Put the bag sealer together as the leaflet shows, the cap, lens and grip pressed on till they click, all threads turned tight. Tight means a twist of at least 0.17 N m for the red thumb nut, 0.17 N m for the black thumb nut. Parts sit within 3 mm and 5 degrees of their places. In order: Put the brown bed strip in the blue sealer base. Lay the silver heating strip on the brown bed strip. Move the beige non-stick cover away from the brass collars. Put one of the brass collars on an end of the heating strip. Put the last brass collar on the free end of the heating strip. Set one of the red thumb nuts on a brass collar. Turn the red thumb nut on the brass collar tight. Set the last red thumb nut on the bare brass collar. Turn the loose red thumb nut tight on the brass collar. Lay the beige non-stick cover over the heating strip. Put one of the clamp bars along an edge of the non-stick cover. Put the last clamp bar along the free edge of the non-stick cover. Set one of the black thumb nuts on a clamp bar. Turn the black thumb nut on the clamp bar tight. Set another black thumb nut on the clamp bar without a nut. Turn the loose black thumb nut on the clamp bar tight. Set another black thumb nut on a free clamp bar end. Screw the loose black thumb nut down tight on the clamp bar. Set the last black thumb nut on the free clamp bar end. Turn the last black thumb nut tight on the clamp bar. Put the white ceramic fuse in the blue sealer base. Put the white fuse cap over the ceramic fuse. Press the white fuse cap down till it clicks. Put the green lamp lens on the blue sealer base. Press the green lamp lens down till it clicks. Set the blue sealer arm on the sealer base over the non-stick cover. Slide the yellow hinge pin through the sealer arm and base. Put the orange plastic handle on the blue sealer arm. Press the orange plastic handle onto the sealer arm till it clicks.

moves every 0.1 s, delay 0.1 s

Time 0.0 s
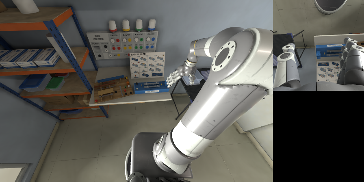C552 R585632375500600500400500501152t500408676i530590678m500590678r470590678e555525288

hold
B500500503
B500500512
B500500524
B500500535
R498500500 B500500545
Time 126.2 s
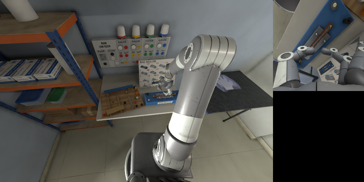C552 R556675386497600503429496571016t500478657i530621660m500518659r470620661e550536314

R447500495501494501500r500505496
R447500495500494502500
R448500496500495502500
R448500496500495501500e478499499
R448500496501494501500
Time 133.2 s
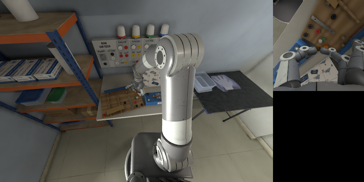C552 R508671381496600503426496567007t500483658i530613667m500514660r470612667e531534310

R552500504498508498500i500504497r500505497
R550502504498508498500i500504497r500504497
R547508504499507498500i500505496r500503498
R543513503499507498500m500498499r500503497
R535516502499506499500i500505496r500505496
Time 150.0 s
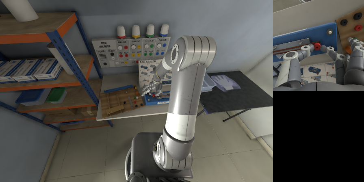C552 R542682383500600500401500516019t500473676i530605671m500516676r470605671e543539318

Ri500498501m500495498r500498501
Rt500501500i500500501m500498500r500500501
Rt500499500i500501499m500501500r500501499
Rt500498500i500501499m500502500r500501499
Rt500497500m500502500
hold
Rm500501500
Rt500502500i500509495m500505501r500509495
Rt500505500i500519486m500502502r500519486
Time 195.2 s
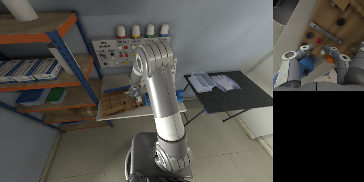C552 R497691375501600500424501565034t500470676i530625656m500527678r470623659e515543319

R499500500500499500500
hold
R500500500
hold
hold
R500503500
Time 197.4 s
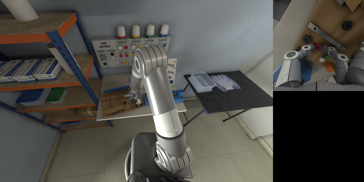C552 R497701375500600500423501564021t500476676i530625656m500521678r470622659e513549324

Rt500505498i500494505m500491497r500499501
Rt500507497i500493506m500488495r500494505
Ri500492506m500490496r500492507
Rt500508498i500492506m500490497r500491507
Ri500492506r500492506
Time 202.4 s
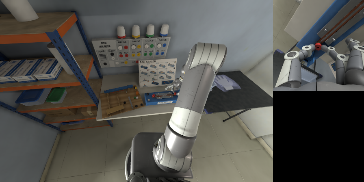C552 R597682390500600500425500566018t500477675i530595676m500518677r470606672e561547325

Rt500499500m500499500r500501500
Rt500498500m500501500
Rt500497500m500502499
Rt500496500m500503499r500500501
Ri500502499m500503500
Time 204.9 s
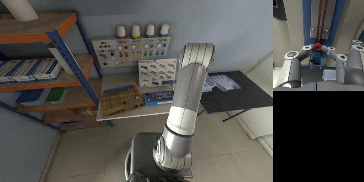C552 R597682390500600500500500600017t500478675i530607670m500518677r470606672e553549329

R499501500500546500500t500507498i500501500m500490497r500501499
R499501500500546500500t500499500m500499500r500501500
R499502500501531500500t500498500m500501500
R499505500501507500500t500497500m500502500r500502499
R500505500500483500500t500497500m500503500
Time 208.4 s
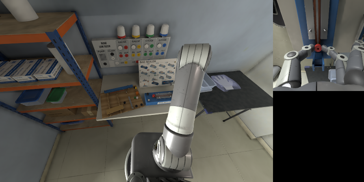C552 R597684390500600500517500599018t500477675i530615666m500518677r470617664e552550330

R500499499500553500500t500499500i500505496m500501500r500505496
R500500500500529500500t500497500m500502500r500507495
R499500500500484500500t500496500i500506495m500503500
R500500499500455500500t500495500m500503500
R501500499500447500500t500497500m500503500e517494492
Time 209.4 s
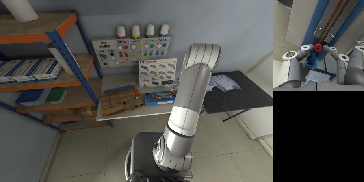C552 R597683390500600500432500573024t500475676i530621660m500522678r470625657e561548326

R500500500500515500500t500501500m500498499
R499501500500543500500t500505498i500501499m500491497r500496503
R499500500500551500500t500510496i500497502m500483493r500493506e480504509
R500500500500552500500t500514495i500494505m500480492r500493506
R499500500500552500500i500493506r500492506
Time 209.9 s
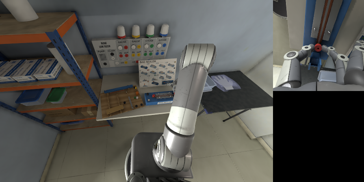C552 R597684390500600500492500600018t500477675i530616665m500518677r470619662e554549329

R499499500500551500500t500506498i500500501m500491497r500498501
R499499500500551500500t500499500i500505496m500501500r500504497
R499499500501539500500t500498500m500502500r500506495
R499500500501518500500t500497500m500503500
R500500500500504500500t500497500m500503500
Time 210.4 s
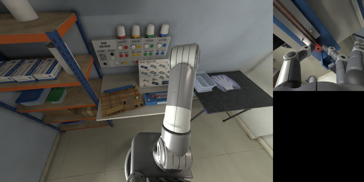C552 R597683390500600500563500577023t500475675i530618663m500522678r470620661e547551332

hold
Rt500499500i500502498m500502500r500501499
R500500499500488500500t500499500i500504496m500502500r500502498
R500500499500466500500i500505495m500502500r500503498e510496496
R501500500500452500500i500505496r500503498
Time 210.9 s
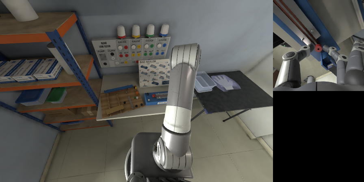C552 R597684389500600500543500591029t500473675i530617663m500525678r470623658e549551331

R500500500500449500500
R500499500500449500500i500505496
R500499500500449500500i500505496
R500500500500449500500t500504500m500496500
R500500500500449500500
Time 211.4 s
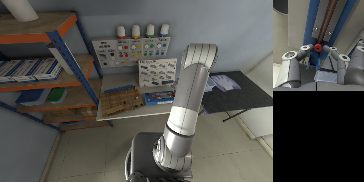C552 R597684390500600500447500585029t500473675i530623658m500525678r470624657e559548327

R501500500500474500500
R500500500500517500500t500500501m500499500
R499500500500545500500t500504499i500497502m500493498r500497503
R499500500500554500500t500509496i500494505m500485494r500493506e478504510
R500500500500554500500t500515495i500493506m500479492r500493506
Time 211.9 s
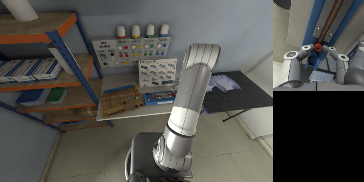C552 R597684389500600500475500597019t500477675i530622659m500519677r470622659e556549328

R500500500500553500500i500492506r500492506
R500499500500554500500t500506498i500498501m500491497r500499501
R500499500500554500500t500499500i500504496m500501500r500504496
R500499500500528500500t500498500i500506495m500502500
R499500500500484500500t500497500m500503500
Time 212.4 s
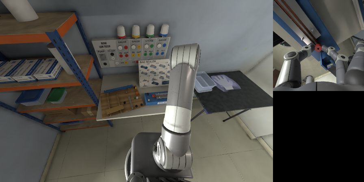C552 R597684389500600500559500581021t500476675i530620661m500520677r470618663e547551332

R500500500500455500500t500497500
R501500499500446500500
R500499500500446500500t500499500r500505496e517495492
R500500500500447500500i500501499m500501500
R500500500500447500500t500504500i500504497m500498501r500508493
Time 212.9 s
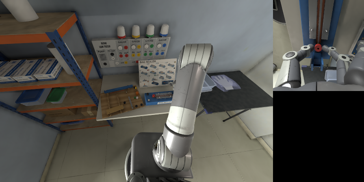C552 R597684390500600500467500594025t500473675i530621659m500522677r470618663e557549328

R501500500500446500500
R500499500500471500500t500504501m500497501
R500500500500516500500t500502500i500499501m500497499
R499500500500546500500t500506497i500493506m500488495r500499500
R499500500500554500500t500511495m500481492r500496504
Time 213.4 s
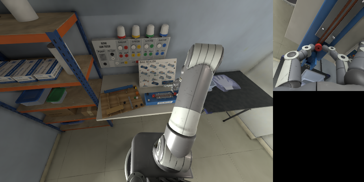C552 R597684389500600500455500589020t500476676i530623658m500520678r470620661e559548327

R500500500500554500500t500512495i500492506r500493506e479505510
R499499500500554500500t500513495i500492506m500481492r500493505
R499499500500553500500t500507498i500498502m500490497r500498501
R499499500500553500500t500499500i500504497m500501500r500504497
R499499500500529500500t500498500m500502500r500504497
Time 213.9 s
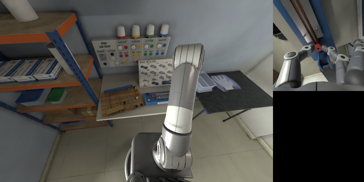C552 R597684389500600500555500583020t500477675i530616664m500520677r470614666e548551332

R499500501500484500500t500497500m500503500
R500500500500454500500t500497500r500501499
R501500499500447500500t500498500
R500500499500446500500i500502498m500502500r500504497e517495492
R500500500500446500500t500499500i500503497m500503500r500505496
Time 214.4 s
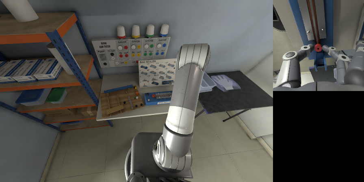C552 R597684389500600500487500599026t500473675i530620661m500523677r470618663e555549329

R500499500500447500500t500503501i500505496m500497501r500507494
R501499500500447500500
R501500500500472500500t500504500r500503497
R500500501500516500500t500501499m500498499
R499500500500545500500t500505498i500496503m500490496r500498501
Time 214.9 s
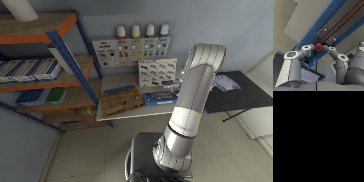C552 R597684390500600500438500578023t500475676i530625657m500522678r470623659e560548326

R499500500500554500500t500511496i500493506m500483493r500496504
R500500500500554500500t500513495i500493506m500481492r500493505e479505510
R500500500500553500500t500514495i500492506m500481492r500493505
R500500500500553500500t500506498i500498501m500490497r500498501
R500499500500554500500t500499500i500504497m500501500r500504497
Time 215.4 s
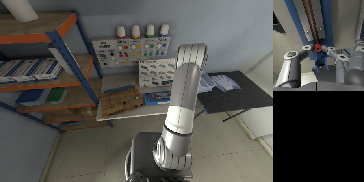C552 R597684390500600499536500593018t500477675i530615665m500518677r470613666e550551331

R499499500500529500500t500498500i500506495m500502500
R499500500500484500500t500497500m500503500
R500500499500454500500t500497500r500502499
R501500499500446500500t500498500m500502500e517494491
R500500500500446500500m500501500r500500501
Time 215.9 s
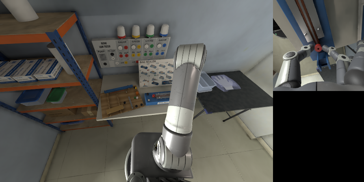C552 R597684389500600500508500600025t500474675i530621660m500522677r470619662e552550330

R499500501500447500500i500501500m500502500r500501500
R501499500500447500500t500503501i500504497m500497501r500506495
R501499500500447500500
Rt500504500
R500500500500516500500i500501499m500495498r500501499
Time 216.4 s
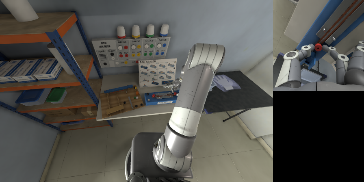C552 R597683390501600500428500569022t500476676i530623659m500521679r470624658e562548326

R499500500500546500500t500507497i500498501m500488495r500497502
R499500500500554500500t500512495i500495505m500480492r500493506e480504510
R500500500500554500500t500513495i500492507m500480492r500492506
R499500500500554500500t500513495i500492506m500480492r500492506
R499499500501553500500t500507498i500498501m500490497r500499501
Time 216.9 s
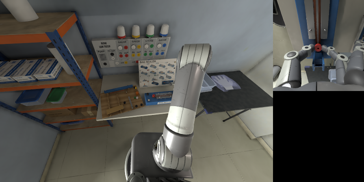C552 R597684389500600499517501599018t500477675i530615666m500519677r470616664e552550330

R499499500501553500500t500499500i500504497m500501500r500505496
R499499500500529500500t500498500m500502500
R499500501500484500500t500497500i500503498m500503500e503500499
R500500500500454500500t500497500i500501499m500503500
R501500499500447500500m500502500
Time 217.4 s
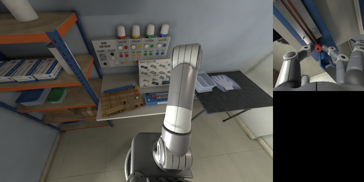C552 R597684390500600500529500596025t500474675i530618663m500522678r470620660e550550331

R501499500500446500500i500503498m500503500r500502499
R500500500500446500500t500499500i500506495r500503498
R500500500500447500500t500504500i500508493m500496500r500503497
R500500500500447500500m500496500
R500500500500471500500m500496500
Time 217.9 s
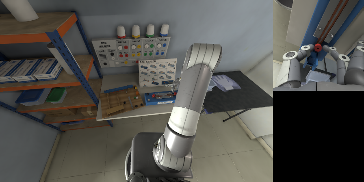C552 R597684390500600500431500573023t500475676i530623658m500522678r470621660e562548326

R500500500500515500500t500501500r500503497
R499500500500544500500t500505498i500499501m500490496r500502498e482503509
R499500500500551500500t500510496i500495504m500482493r500499501
R500500500500552500500t500513495i500491507m500481492r500495504
R500499500500552500500t500514496i500492507m500481493r500494505
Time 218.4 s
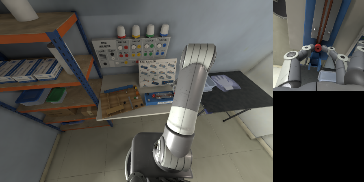C552 R597684389500600500492500600018t500477675i530618662m500518677r470617664e554549329

R500499500500551500500t500506498i500499501m500491497r500498502
R500499500500551500500t500499500i500506496m500500501r500503498
R500499500500539500500t500498500m500501500
R500500500500518500500t500497500m500503499
R500500499t500497500
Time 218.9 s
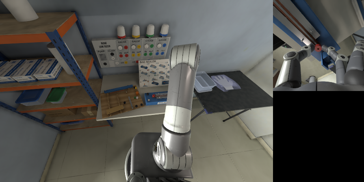C552 R597683390500600500564500577022t500475675i530620661m500520677r470616664e547552332

hold
Rt500499500m500501500
R500500500500496500500i500503498m500503501r500505496
R500501501500491500500t500499500i500504497m500503501r500506495
R501501500500480500500m500503501r500506495
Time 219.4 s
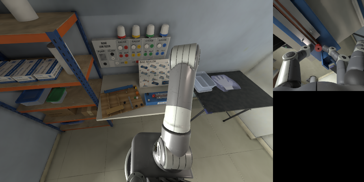C552 R597684390500600500558500581027t500473675i530622660m500524677r470619662e548551332

R501500500500464500500i500503498r500505496e511497496
R500500500500455500500
R500500500500453500500m500501500
R500500500500452500500r500502498
R500499500500452500500
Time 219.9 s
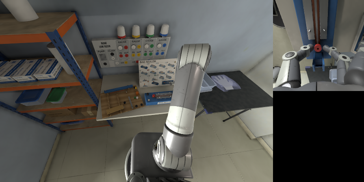C552 R597684390500600500479500598030t500472675i530624657m500525678r470622659e556549329

R500499499500452500500t500504500m500496500
R500500500500452500500
R501500500500476500500m500496500
R500500500500519500500t500500501m500497500
R499500500500546500500t500502500i500499501m500495499r500502498
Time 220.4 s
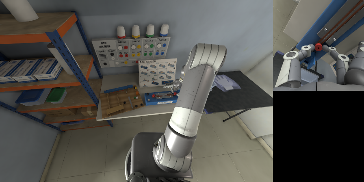C552 R597684390500600500438500578023t500475676i530624657m500522678r470622660e561548326

R499500500500553500500t500507498i500494505m500488496r500499501e479504510
R500500500500554500500t500513495i500493506m500481492r500495504
R500500500500554500500t500513495i500492506m500482492r500492506
R500500500500554500500t500506498i500499501m500491497r500498502
R500499500500553500500t500499501i500505496m500501501r500504497
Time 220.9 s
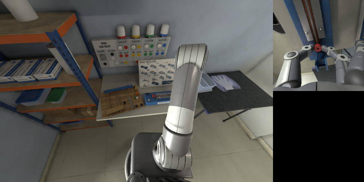C552 R597684390500600500537500593018t500477675i530617663m500518677r470615665e550551331

R499499500500528500500t500497501m500503501r500504497
R499500500500484500500t500496500m500503500r500503497
R500500500500455500500t500496500m500503500
R501500500500446500500t500498500
R500500500500446500500t500499500m500503500r500501500e517495492
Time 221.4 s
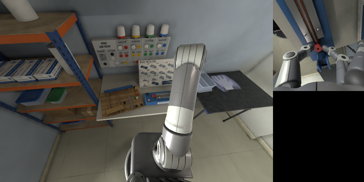C552 R597684390500600500508500600026t500473676i530622659m500522678r470620661e553550330

R500500500500447500500i500501499r500503498
R500500500500446500500t500505500i500502498m500496500r500504496
R501499500500446500500m500496501
R501499499500472500500t500505500
R500500500500516500500t500502499i500500501m500498499r500503498
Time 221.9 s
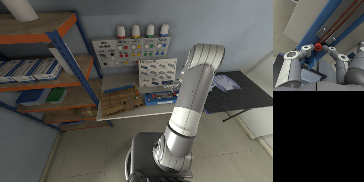C552 R597684390500600500428500569022t500476676i530624657m500521679r470620661e562548326

R499501500500545500500t500506497i500495505m500490495r500501499
R499500500500554500500t500511495i500493506m500483492r500496503
R499500500500554500500i500491508m500483493r500492506e478505510
R499499500500554500500t500511496i500492506r500492506
R499499501500554500500t500505498i500498501m500492497r500499501
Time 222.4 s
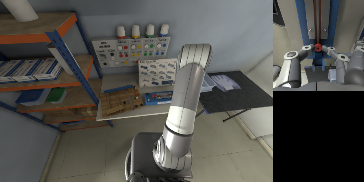C552 R597684389500600499516501599018t500478675i530616665m500519677r470615665e552550330

R499499501501553500500t500499500i500505496m500500501r500505496
Rt500498500m500502500
R499499501500484500500t500498500m500503500
R500500500500455500500t500498500
R501500499500447500500
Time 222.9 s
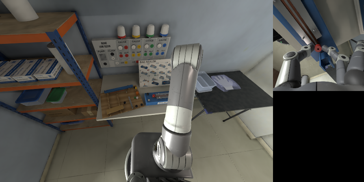C552 R597684390500600500529500596024t500475675i530621661m500522677r470620661e551550330

R501499500500446500500m500501500e517496493
R500500500500446500500
R500500500500446500500t500503501i500504496m500497501r500505496
R501500500500447500500m500497501
R500499500500472500500t500504501
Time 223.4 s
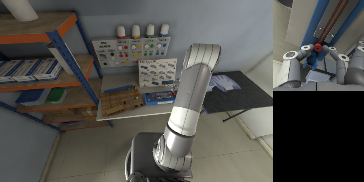C552 R597684390500600500431500573023t500475676i530623658m500521678r470624658e561548326

R499500500500516500500t500502499i500501499m500497498
R499501500500545500500t500507497i500495505m500488495r500496503
R499500500500554500500t500512495i500493506m500481492r500492507
R500499500500554500500t500512495i500493506m500482493r500492506
R500499500500554500500t500514495i500490508m500481493r500492506
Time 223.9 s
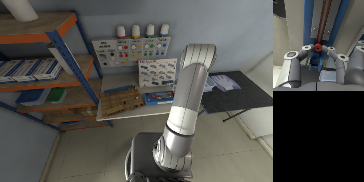C552 R597684390500600500496500600018t500477675i530616664m500518677r470619662e555549329

R499499500500554500500t500507498i500500501m500491497r500499501e478507510
R499499500500553500500t500499500i500507494m500501500r500505496
R499499500500528500500t500498500i500509493m500502500
R499500500500484500500t500497500i500509493m500503500
R501500500500455500500t500497500r500504496
